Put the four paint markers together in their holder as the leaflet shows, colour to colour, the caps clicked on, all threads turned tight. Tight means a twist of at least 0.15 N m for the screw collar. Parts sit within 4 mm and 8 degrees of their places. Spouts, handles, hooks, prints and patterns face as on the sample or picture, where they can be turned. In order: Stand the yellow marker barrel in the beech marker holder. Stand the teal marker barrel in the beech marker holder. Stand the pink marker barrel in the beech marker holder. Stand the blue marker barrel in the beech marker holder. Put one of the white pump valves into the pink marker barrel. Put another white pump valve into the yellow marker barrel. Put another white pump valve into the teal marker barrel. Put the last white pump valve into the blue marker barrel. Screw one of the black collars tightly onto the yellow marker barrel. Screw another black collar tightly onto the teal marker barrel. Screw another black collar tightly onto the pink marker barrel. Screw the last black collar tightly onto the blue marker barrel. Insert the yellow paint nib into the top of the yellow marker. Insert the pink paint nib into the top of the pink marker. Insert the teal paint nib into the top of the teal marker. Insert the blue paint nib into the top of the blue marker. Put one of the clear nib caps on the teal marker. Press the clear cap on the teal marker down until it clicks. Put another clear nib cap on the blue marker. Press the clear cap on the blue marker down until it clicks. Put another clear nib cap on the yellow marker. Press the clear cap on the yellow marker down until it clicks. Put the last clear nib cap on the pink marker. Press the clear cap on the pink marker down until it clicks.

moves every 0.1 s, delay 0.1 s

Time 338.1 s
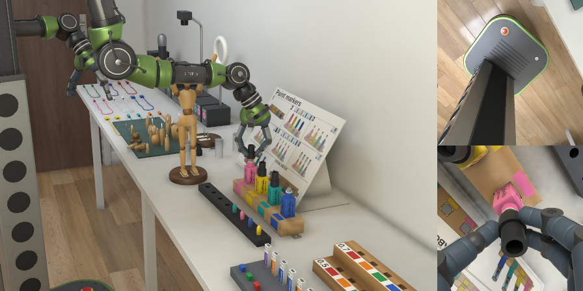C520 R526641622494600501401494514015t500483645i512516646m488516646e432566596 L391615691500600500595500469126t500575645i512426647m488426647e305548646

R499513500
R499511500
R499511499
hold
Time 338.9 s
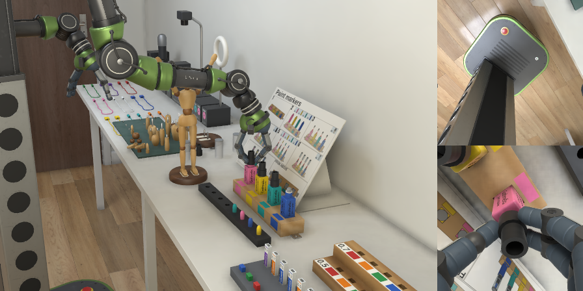C520 R526646622494600501401494514015t500484644i512516645m488516646e433566597 L391615690500600500595500469126t500575645i512426647m488426647e305548646

hold
R499502500500511500500
R499502500500524500500
R499502500500543500500
R499502500500558500500
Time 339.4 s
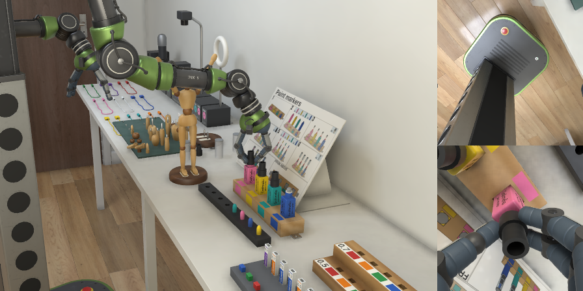C520 R526646622494600502403494523015t500484644i512516645m488516646e434566597 L391615690500600500595500469126t500575645i512426647m488426647e305548646

R499502499500569500500
R500502499500573500500
R500502499499574500500
R500501500499574500500
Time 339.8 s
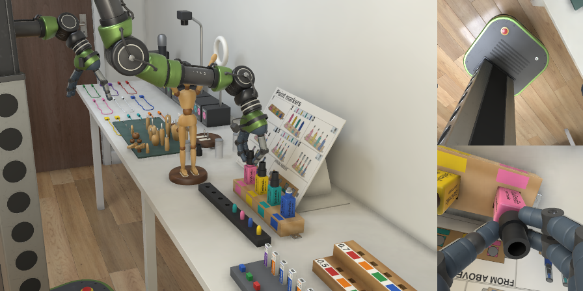C520 R526646622497600507447493585015t500484644i512516645m488516646e444563602 L391615690500600500595500469126t500575645i512426647m488426647e305548646

R499501500499574501500t500512496i500490497m500488496
R499501500499575501500
R499501499499575501500
R499501499499574501500
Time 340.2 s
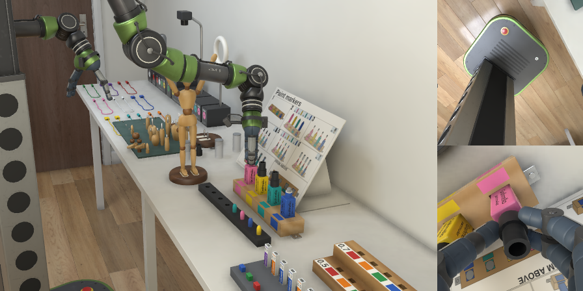C520 R526646622502600507516493598015t500484644i512516645m488516646e452559605 L391615690500600500595500469126t500575645i512426647m488426647e305548646

R500501499500574501500
R500501500500574501500
R500501500501574501500
R500501500501574501500
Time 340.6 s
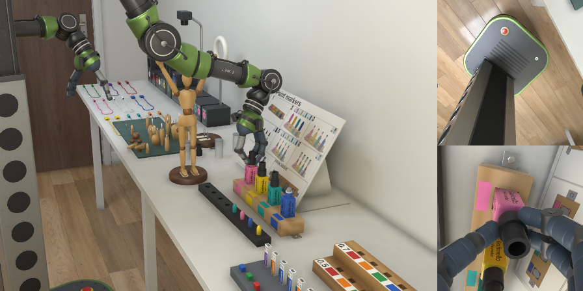C520 R526646622507600503583493556015t500483644i512515645m488516646e461555605 L391615691500600500595500469126t500575645i512426647m488426647e305548646

R500501500501574501500
R500501500501575501500
R500501499501575501500
R499501499501575500500
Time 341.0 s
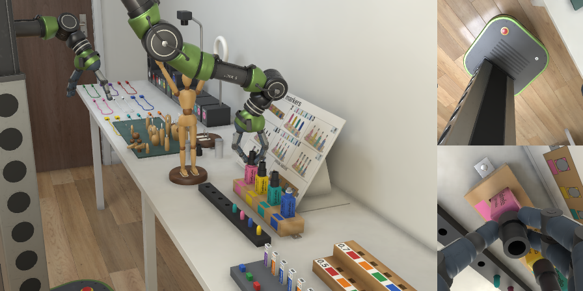C520 R526646622507600498597493478015t500483644i512515645m488516646e462555601 L391615691500600500595500469126t500575645i512426647m488426647e305548646

R499501499501574500500
R499501500501574500500
R499501500501574500500
R499501500501575499500
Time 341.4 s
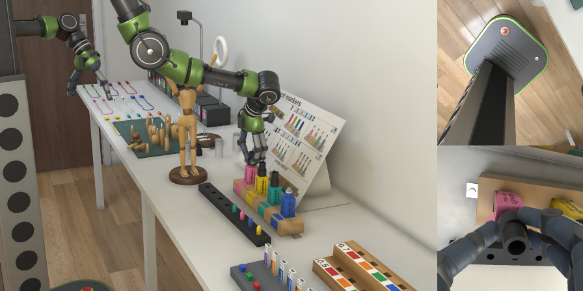C520 R526646622503600493551493414015t500483644i512515646m488516646e453560597 L391615691500600500595500469126t500575645i512426647m488426647e305548646

R500501500501575499500
R500500500501574499500
R500500500501572499500
R500500500501569498500
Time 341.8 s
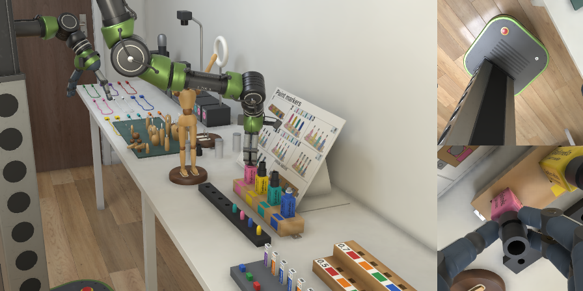C520 R526646622497600493471492404015t500484644i512515646m488516646e441564595 L391615690500600500595500469126t500575645i512426647m488426647e305548646

R500500500501561498500
R500500500501550498500
R500500501501534498500
hold
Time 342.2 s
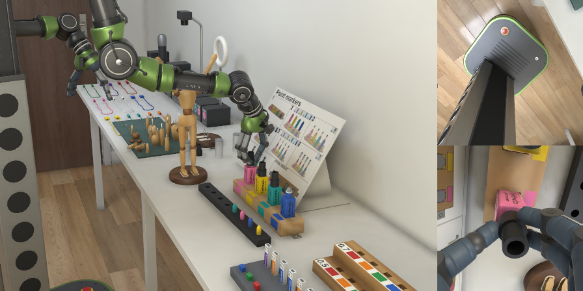C520 R526646622494600497417493445015t500483644i512515646m488516646e434566595 L391615691500600500595500469126t500575645i512426647m488426647e305548646

hold
hold
hold
hold
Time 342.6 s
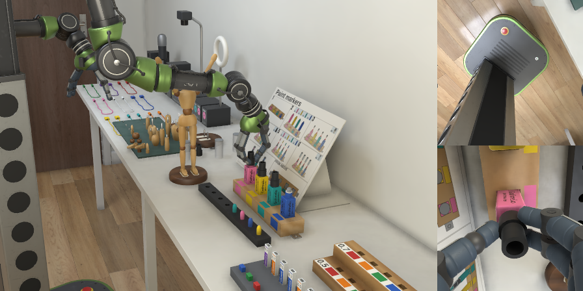C520 R526646622495600498409494459015t500483644i512515646m488516646e433566595 L391615690500600500595500469126t500575645i512426647m488426647e305548646

Rt500507498i500494498m500492498
Rt500501500i500499500m500499500
Rt500499500i500501500m500501500
R499500499500498500500t500498500i500502500m500502500
R499500499500489500500t500497500i500503500m500503500
R499500500500476500500t500497500i500503500m500503500
R499500500500460500500i500503500
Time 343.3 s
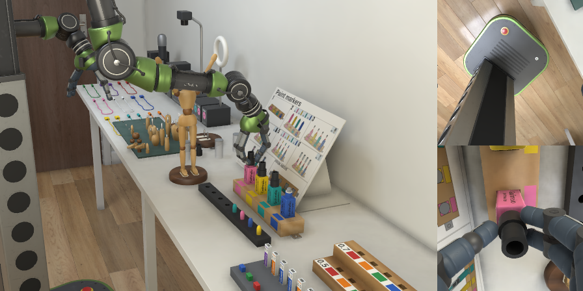C520 R526646622495600498410494457021t500481645i512518646m488519646e433566595 L391615690500600500595500469126t500575645i512426647m488426647e305548646

R500499500500447500500t500498500i500503500m500503500
R500499500500437500500t500498500
R501498501501431500500
R500499501501427500500t500498501i500501501
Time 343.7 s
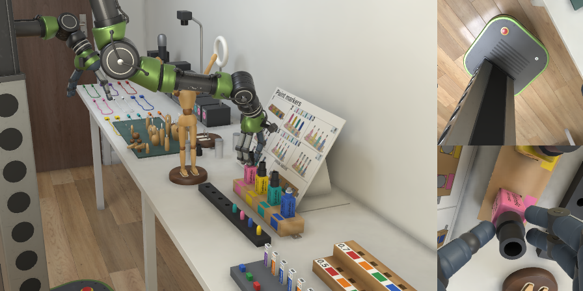C520 R526646622496600495443493418027t500478645i512521646m488522647e437565595 L391615690500600500595500469126t500575645i512426647m488426647e305548646

R500498501501426500500
R500499500501426500500i500501500
R500498500501427500500
R499498500501427501500
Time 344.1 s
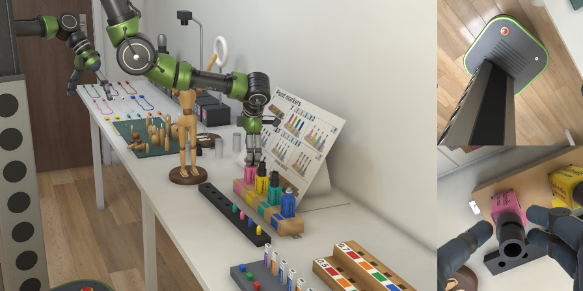C520 R526646622501600493520493402030t500476646i512522647m488523647e448562596 L392615690500600500595500469126t500575645i512426647m488426647e305548646

R499498500501427501500
R498498500500426501500
R498499500500426501500
R498499499500427501500
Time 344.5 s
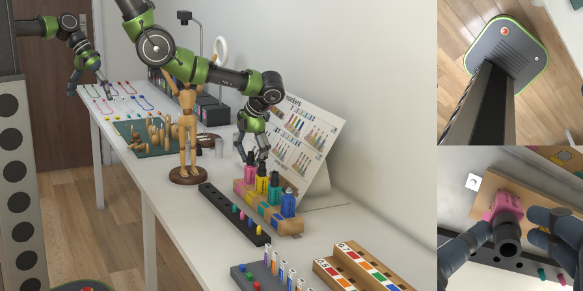C520 R526646621505600497585494448030t500476646i512523646m488523647e459557599 L392615690500600500595500469126t500575645i512426647m488426647e305548646

R499499500500427501500
R499498499500427500500
R499498500500427500500
R498498499500427500500
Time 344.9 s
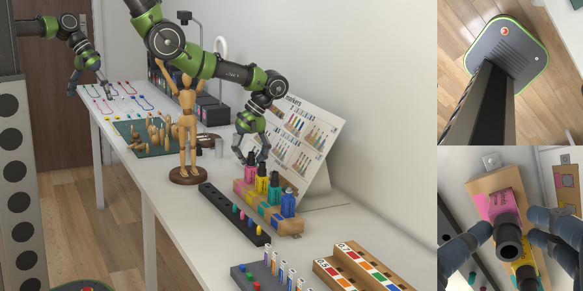C520 R526646621506600502596493526030t500476646i512523646m488523647e464554604 L392615691500600500595500469126t500575645i512426647m488426647e305548646

R499499499500427500500
R499499499500426500500
R499499499499426500500
R499499499499426500500
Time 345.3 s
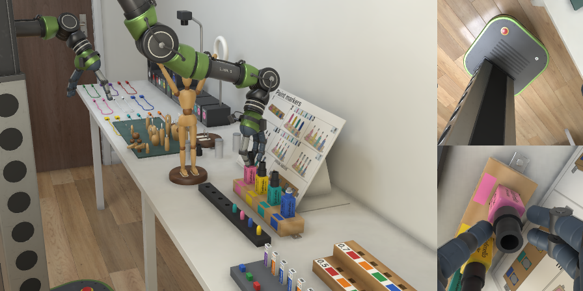C520 R526646622503600507547492588030t500476646i512523646m488523647e458557606 L391615691500600500595500469126t500575645i512426647m488426647e305548646

R499499499499427499500
R499499499500436499500
R498499499500448499500
R499498499500466499500
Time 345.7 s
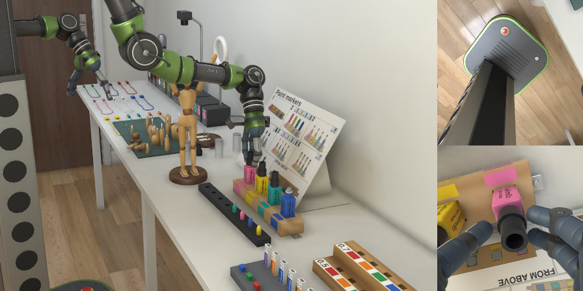C520 R527646621497600507469493595030t500476646i512523646m488523647e447562603 L391615691500600500595500469126t500575645i512426647m488426647e305548646

R499499499
R500499500500493499500
R499500500
hold
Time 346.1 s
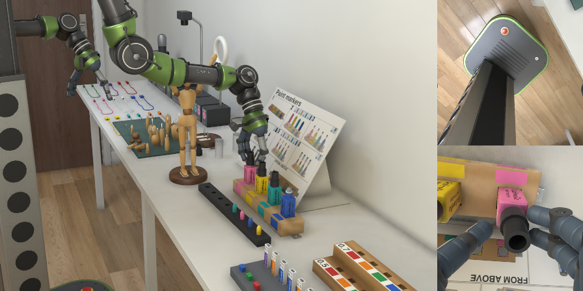C520 R526646621496600506443493582030t500476646i512523646m488523647e442563601 L391615690500600500595500469126t500575645i512426647m488426647e305548646

hold
Rt500506499i500496500m500495500
hold
Rt500505500i500496500m500495500
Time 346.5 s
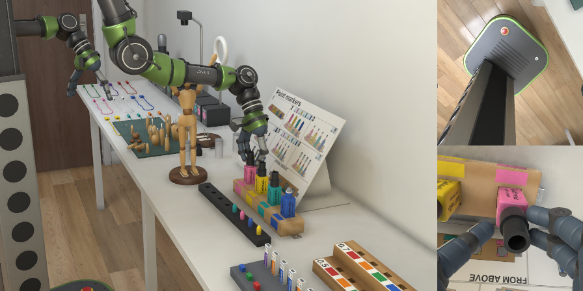C520 R526646621496600506442493581023t500480645i512520646m488519647e442563601 L391615691500600500595500469126t500575645i512426647m488426647e305548646

R499499500500502500500t500504500i500496500m500495500
R499499500500512500500t500504500i500499500
R499499499500524500500t500504498i500497499m500497499
R498500499500542500500t500509496i500492497m500494497
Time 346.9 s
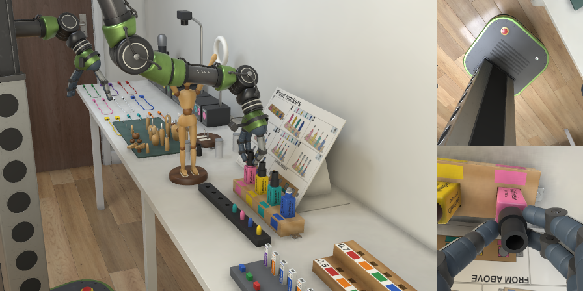C520 R526646621497600506447493585018t500482646i512520647m488516647e442563601 L391615691500600500595500469126t500575645i512426647m488426647e305548646

R498500499500557500500t500511495i500489496m500492496
R498499500500568500500t500507497i500492497m500495498
R498499500500572501500t500508497i500491497
R498499500500573501500t500509497i500490497m500494498
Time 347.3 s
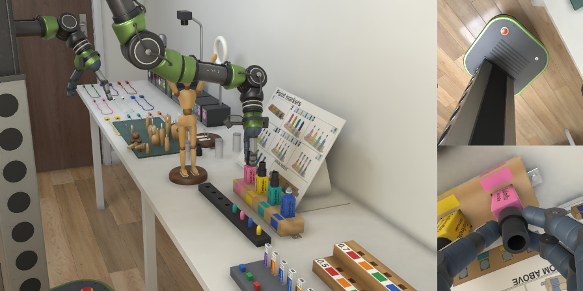C520 R526646621502600508516492598016t500484644i512519646m488514645e452560605 L392615691500600500595500469126t500575645i512426647m488426647e305548646

R498499500500573501500t500511496i500489497m500493498
R498499500500573501500t500512495i500487496m500492497
R498499500500573501500
R498499500500573501500
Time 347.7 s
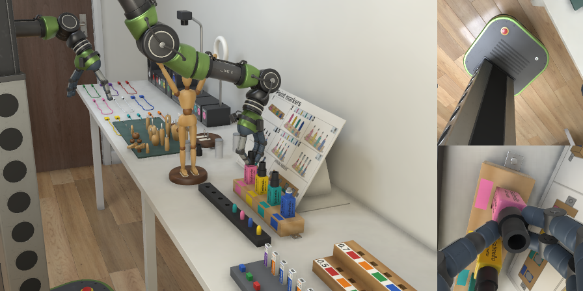C520 R526646622506600505577492564015t500484644i512518646m488513645e459556605 L392615691500600500595500469126t500575645i512426647m488426647e305548646

R498499501500573500500
R499499501500574500500t500510497i500489496m500494498
R499499501500574500500t500511496i500488496m500493498
R500499501500574500500t500512496
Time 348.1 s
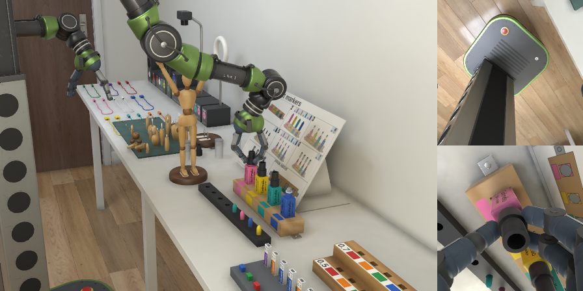C520 R525646622507600498597492478015t500483644i512518646m488513645e461556601 L391615691500600500595500469126t500575645i512426647m488426647e305548646

R501500501501574500500t500513495
R501500501501574500500
R502499501501574499500
R502499500501574499500
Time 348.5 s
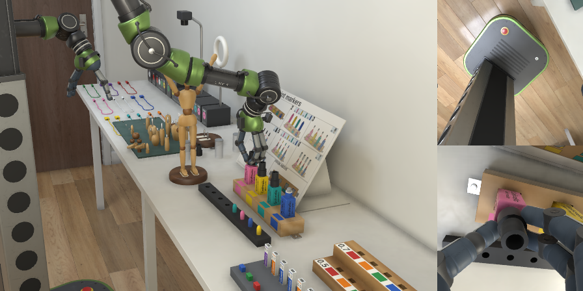C520 R525646622503600493559493419015t500483644i512518646m488513645e455559598 L391615690500600500595500469126t500575645i512426647m488426647e305548646

R502499500500573499500
R502499500500573499500
R502499500500573499500
R501500500501571499500
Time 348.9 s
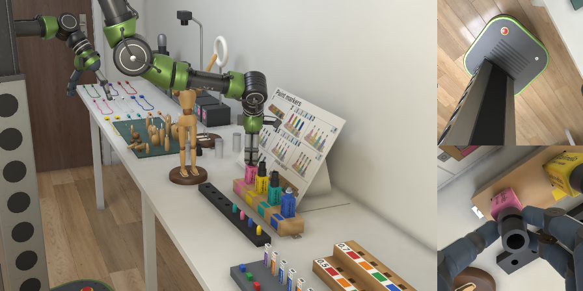C520 R526646622497600492481492402015t500484644i512518646m488513646e444563596 L391615691500600500595500469126t500575645i512426647m488426647e305548646

R501500500501569498500
R501499499501560498500
R500499499501550498500t500511496m500495498
R500499500501533499500i500489496
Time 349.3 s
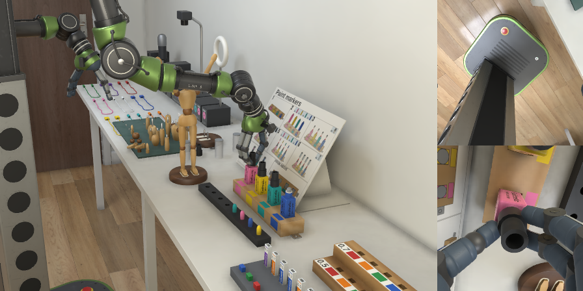C520 R526646622493600496420492441015t500484644i512518646m488513646e436565595 L391615691500600500595500469126t500575645i512426647m488426647e305548646

R500499500500518499500t500508498i500491497m500497499
hold
hold
Rt500509497
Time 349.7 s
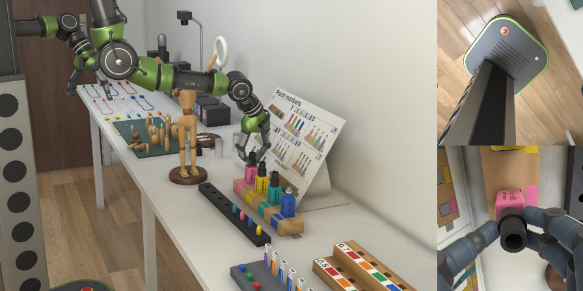C520 R527646622493600497409493459016t500483645i512518646m488514646e434566595 L391615690500600500595500469126t500575645i512426647m488426647e305548646

hold
Rt500505498i500494498m500498499
Rt500501500i500499500m500499500
Rt500499500i500501500m500501500
R499500499t500497500i500502500m500503500
R499500500500496500500t500496500i500503500m500504500
R499500500500485500500t500495500i500504500m500506500
R498500500500471500500i500503500m500506500
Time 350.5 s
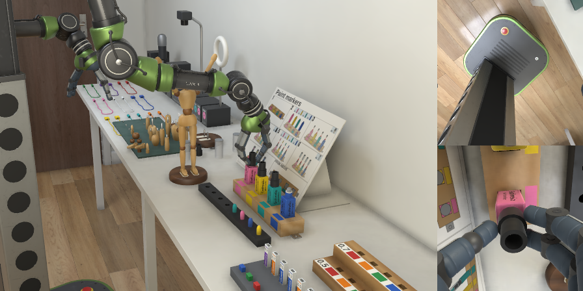C520 R527646622494600497409493459022t500480645i512521647m488516646e434566595 L391615691500600500595500469126t500575645i512426647m488426647e305548646

R498499500500456500500
R498499501500444501500i500499500m500503501
R499499501501435500500i500499500
R499499501501429500500
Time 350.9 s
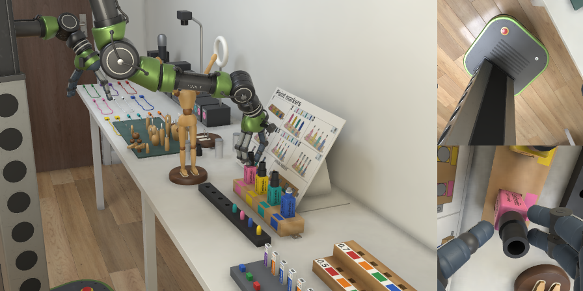C520 R526646622495600493439492421029t500476645i512523647m488523646e438565595 L391615690500600500595500469126t500575645i512426647m488426647e305548646

R499499501501427500500
R499499501501426500500
R498499500501426500500
R498499500501426501500
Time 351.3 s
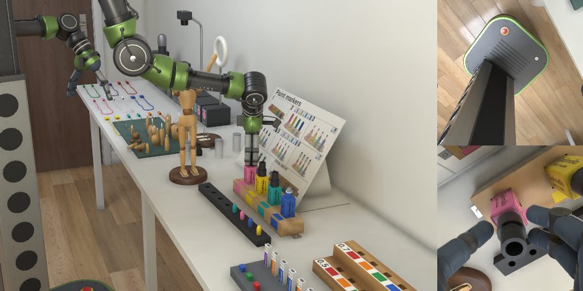C520 R526646622501600492516492402030t500476645i512523647m488523647e448562596 L392615690500600500595500469126t500575645i512426647m488426647e305548646

R498499499501427501500
R498498500500427501500
R498498499500427501500
R498498499500427501500
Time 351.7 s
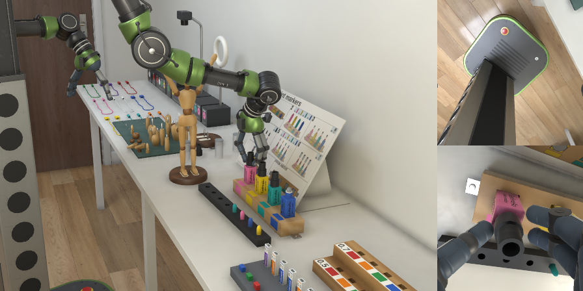C520 R526647622506600495576492436030t500476645i512523647m488523647e457558598 L392615690500600500595500469126t500575645i512426647m488426647e305548646

R498499499500427501500
R498499499500427501500
R499499499499427500500
R499499499499426500500
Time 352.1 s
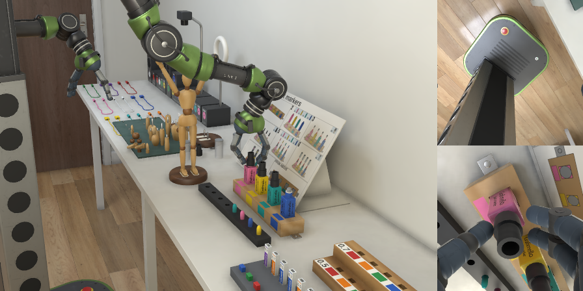C520 R526646622507600502597492522030t500476645i512523647m488523647e462555604 L392615691500600500595500469126t500575645i512426647m488426647e305548646

R499499499499426500500
R499499499499426501500
R500498499499427500500
R500499499499427500500
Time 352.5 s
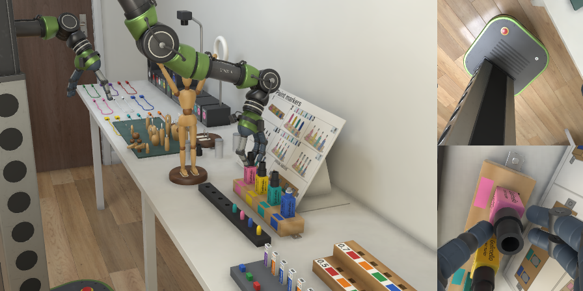C520 R526646622504600507550492586030t500476645i512523647m488523647e456558605 L391615691500600500595500469126t500575645i512426647m488426647e305548646

R500499499499427500500
R500499499499429500500
R500499499499439500500
R500499499499452499500
